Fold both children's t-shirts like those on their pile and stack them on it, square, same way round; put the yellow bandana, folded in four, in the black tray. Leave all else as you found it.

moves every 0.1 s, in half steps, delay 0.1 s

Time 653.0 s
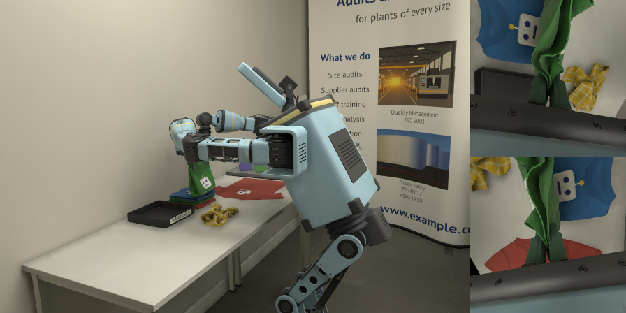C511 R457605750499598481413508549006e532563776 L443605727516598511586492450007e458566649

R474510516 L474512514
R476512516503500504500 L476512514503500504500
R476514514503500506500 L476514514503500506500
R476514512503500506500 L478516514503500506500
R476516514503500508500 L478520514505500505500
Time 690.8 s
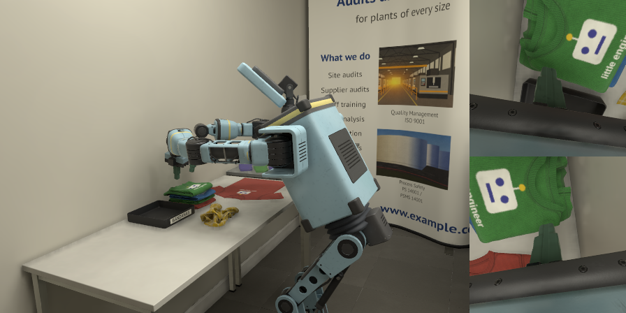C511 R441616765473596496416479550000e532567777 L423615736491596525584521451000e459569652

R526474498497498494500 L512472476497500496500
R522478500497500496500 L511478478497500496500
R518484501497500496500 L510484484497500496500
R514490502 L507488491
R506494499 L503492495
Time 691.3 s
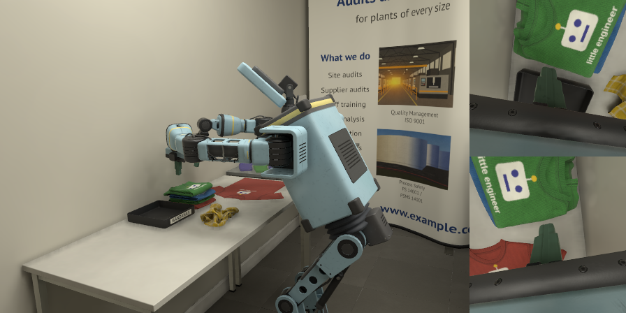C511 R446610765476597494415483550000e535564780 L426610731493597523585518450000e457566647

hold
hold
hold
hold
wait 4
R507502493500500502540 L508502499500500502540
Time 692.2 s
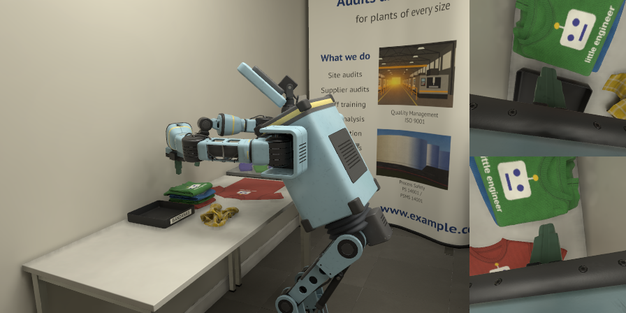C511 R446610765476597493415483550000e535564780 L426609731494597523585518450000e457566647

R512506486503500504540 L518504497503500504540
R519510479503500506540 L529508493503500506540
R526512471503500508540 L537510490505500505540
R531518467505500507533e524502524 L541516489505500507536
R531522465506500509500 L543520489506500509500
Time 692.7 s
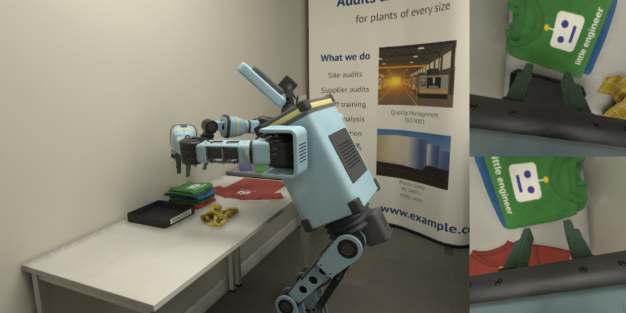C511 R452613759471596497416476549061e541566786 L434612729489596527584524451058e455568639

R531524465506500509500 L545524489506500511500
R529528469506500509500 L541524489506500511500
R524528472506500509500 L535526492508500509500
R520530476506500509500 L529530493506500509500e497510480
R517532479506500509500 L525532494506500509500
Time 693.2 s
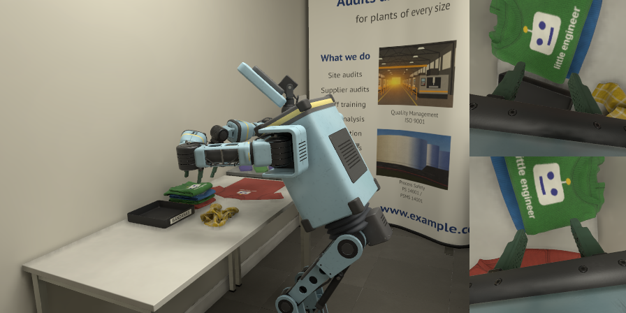C511 R459620751462592502419466547065e545569790 L444619726479592532581534453065e453571632

R516532485506500509500 L519530495506500511500
R511534490506500509500 L513532494506500509500
R507536493503500508500 L510534496505500507500
R505538495 L506538497
R504540497500500502500 L504540497
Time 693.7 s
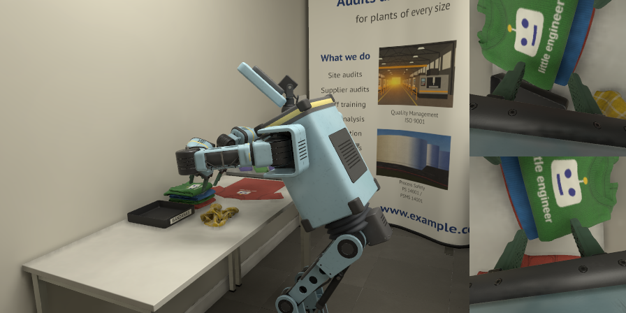C511 R461629748456589506422458546065e547574791 L448628725473589536578542454065e453576630

R502540500e500514498 L502538500
R502536500 L502536500
R500526500 L502528500
R500520500 L500520500
R500510500 L500510500
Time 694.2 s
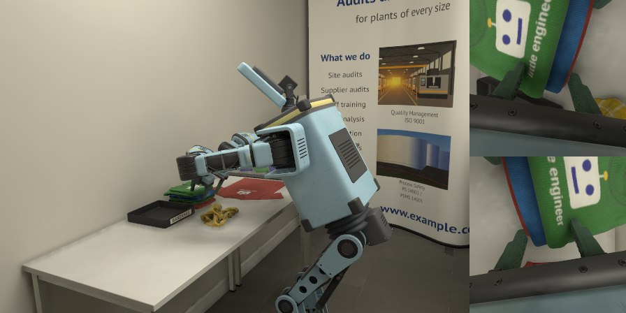C511 R462637748455589506422458546065e547578791 L448636725473589536578542454065e454581630

hold
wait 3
R500502500 L500502500
R500504500 L500504500
hold
hold
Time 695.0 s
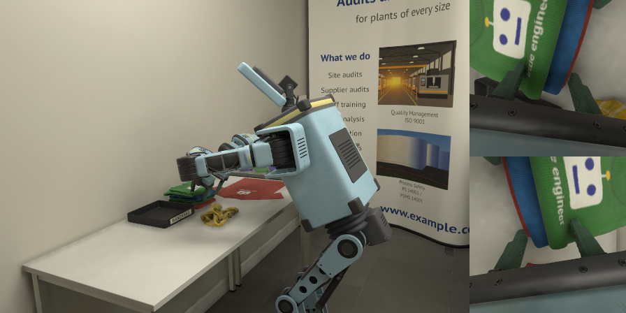C511 R462638748455589506422457546065e548578791 L448637725473589536578542454065e454581630

L500502500
hold
hold
hold
L500504500
hold
L500504500
hold
L500504500
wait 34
R500500500500500500493 L502502500500500498493
R502498498 L504500497
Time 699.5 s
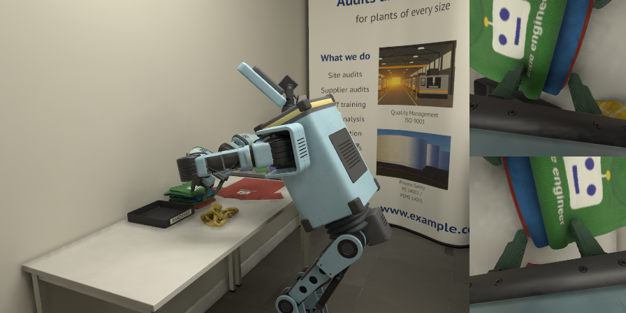C511 R462638748455589506422457546065e548578791 L448637725472589536578543455065e454582630

R504498497 L504498497498500500493
R506498497500500498493 L504498497
L504498497500500498493
R500500500500500500493
L498500500500500500496
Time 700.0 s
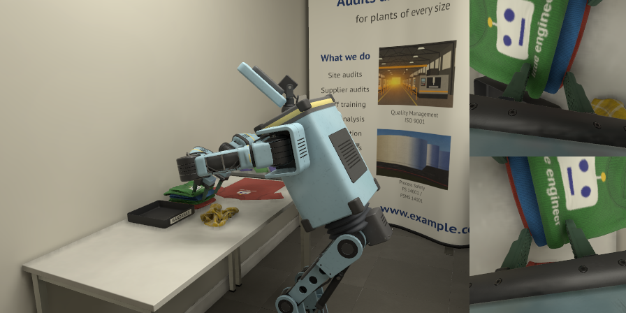C511 R463637747455589506422458546046e548578791 L449636724473589536578542454048e454581629

L498502502500500500500
hold
hold
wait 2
R500500500497500494500 L500502500497500496500
R500498498494498489500 L500500500494500491500
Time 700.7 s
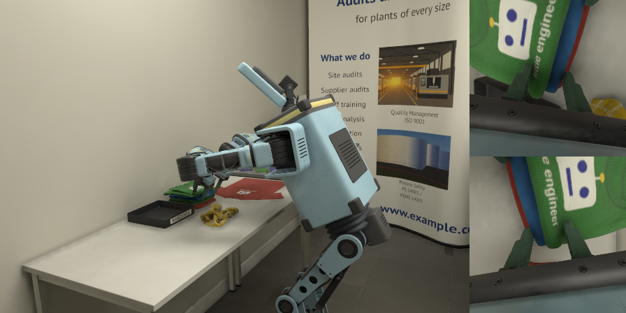C511 R463637747455589506422458546046e548578791 L449636724473589536578542454046e454581629

R500498498492500485500 L500500500492500485500e500488512
R502498500489500484500 L500498500489500482500
R502498500489500482500 L502498500489500482500
R500496500489500482500 L504500499489500482500
R500496500489500482500 L502500500489500480500
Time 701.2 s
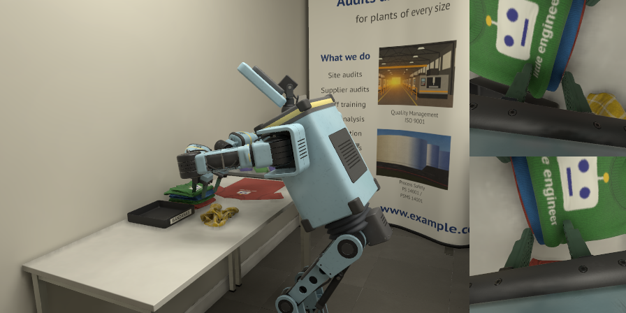C511 R463636747468595498417473549045e545577789 L449635724486595528583527451045e454579633

R500498500489500482500 L502498500489500480500
R500498500491500483500 L502500500489500484500
R502500500494500487500 L504500499492500487500
R500500500
hold
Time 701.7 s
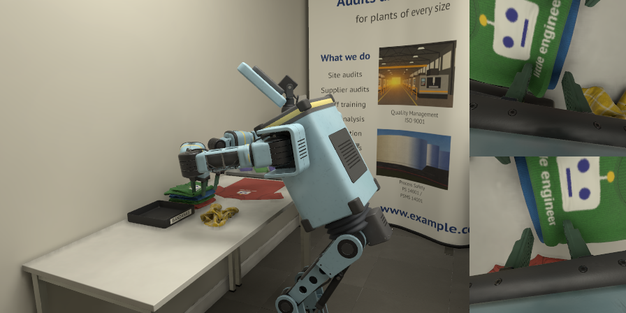C511 R463635747482598490414489550045e542577786 L449634724499598520586511450045e455579637

hold
R500502502500500500497 L500504500500500500497
R498502502 L498504500
R496502503500500500497 L496504501500500498497
R494502503 L496504503
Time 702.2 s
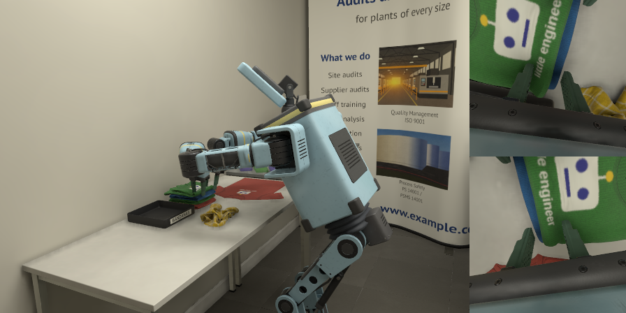C511 R463635747482598490414489550039e542577786 L449634724499598521586511450040e455579637

R494502503500500498497 L496504503498500500497
R494500503 L494504503
R494500503500500500497 L494504503500500500497
R494502503 L494504503
R494502503500500500497 L494504503500500500497
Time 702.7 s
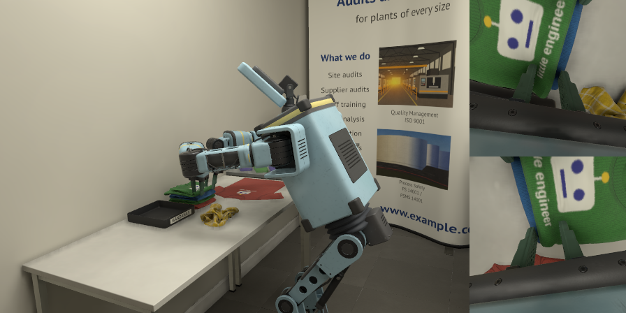C511 R462635748482598490414489550033e541577786 L448634725500598520586511450033e455579638

R494502503 L492504503
R494502503500500500497 L494504503500500500497
hold
R498502502500500500497 L496504501500500500497
hold
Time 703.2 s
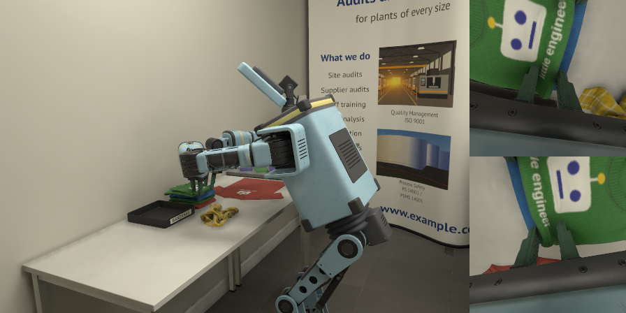C511 R461635748482598490414489550024e541577785 L447634726500598521586511450024e455579638

R498502500500500500497 L498504500498500500497
hold
R500502500500500500497 L500504500500500500497
hold
R500502500500500498497 L500506498500500500497
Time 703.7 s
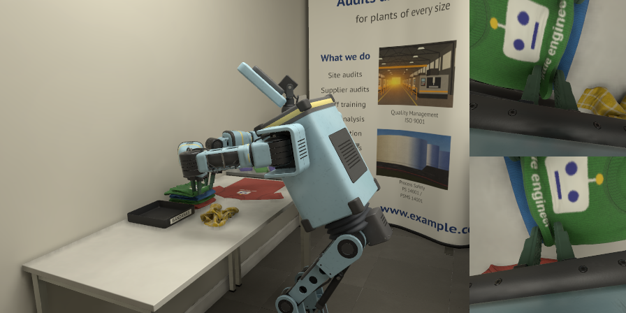C511 R460635749482598490414489550020e541577785 L447634726500598521586511450019e455579639

hold
R500502500500500500497 L500506498498500500497
R500502500500500500494 L502504500498500498494
L502506500
R500502500500500500496 L500506500500500500496
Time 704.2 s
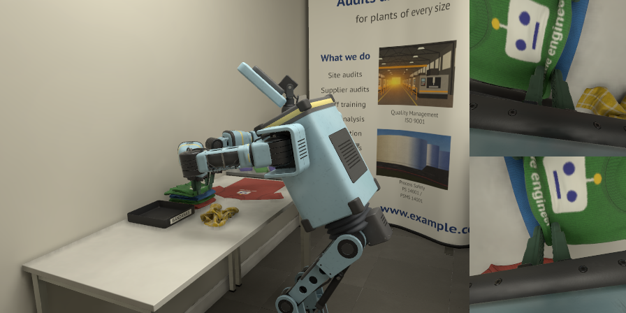C511 R460635749482598490414489550013e541577785 L447634726500598520586510450013e455579639

hold
R500504500500500500497 L498506498500500500497
hold
L498508500500498500497
hold
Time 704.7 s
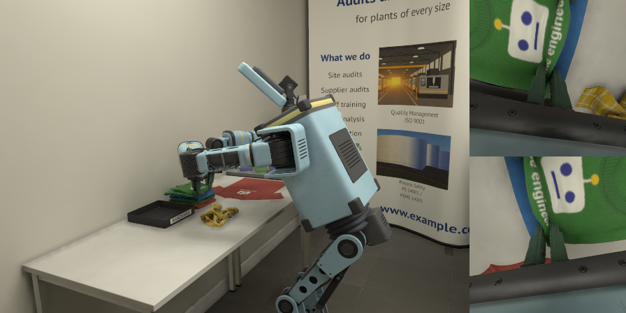C511 R461635749482598491414489550008e541577785 L447634726500598521586511450008e455579639

R500502498498500498497 L500508500
R500504500498500498504
R500504500500500500504
hold
hold
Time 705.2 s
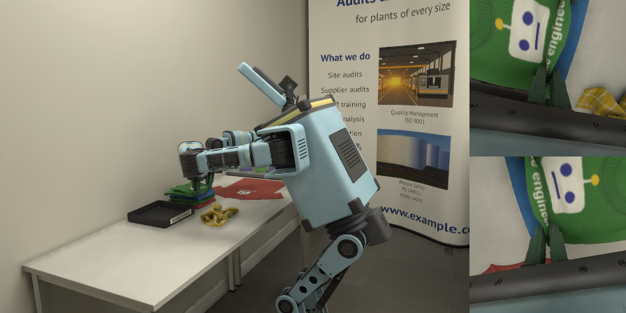C511 R461635749482598490414489550008e541577785 L447634726500598521586511450008e455579639

R498500500 L500504498
R500496500 L500500498
R500492498e498488500 L500496500498500500497
R502488498 L502492500
R504490497 L504492497
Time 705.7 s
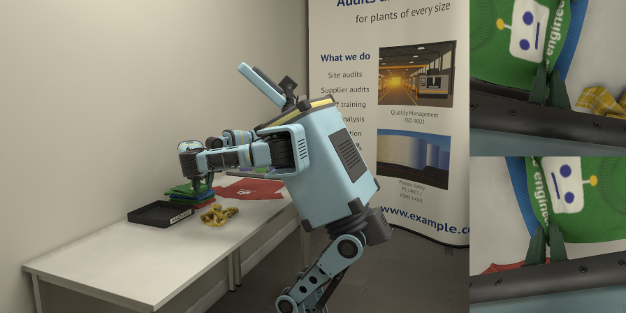C511 R460633748482598490414489550008e541575786 L447632726500598520586510450007e455578639

R504492497 L503494495
R504496497 L504496497
R506498497 L506500497
R509500494 L509500494
R513502492 L513500492
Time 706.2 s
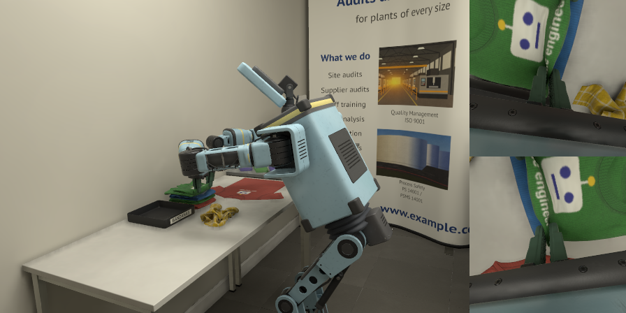C511 R462632747482598490414489550008e542574786 L449631725500598520586510450007e455578638

R515502492 L515500492
R515500493 L515500492
R513500494 L511500492e496494490
R509500494 L507500495
L504500497
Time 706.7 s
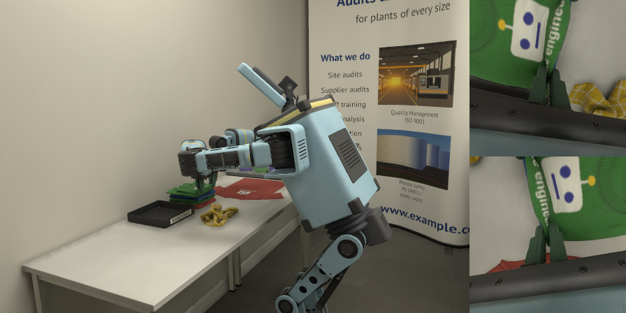C511 R466633745482598490414489550008e543575788 L452632723500598520586510450007e454577635

hold
hold
R502504500500500500532 L502504500500500500533
R502506498 L502506500
R502508500 L502508498
R502506500 L502506498
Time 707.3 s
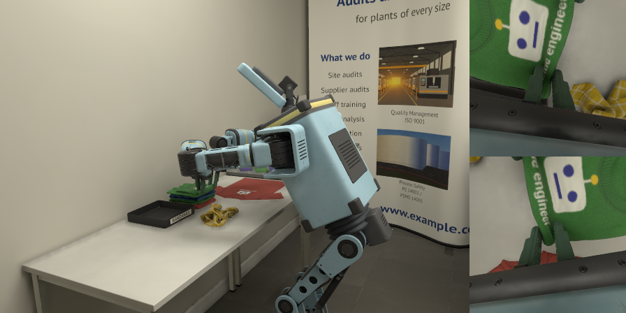C511 R466633745482598490414489550034e543575788 L452632723500598520586510450029e454578635

R502504500
L500502500
R500502500
hold
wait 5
R500492500 L500494500
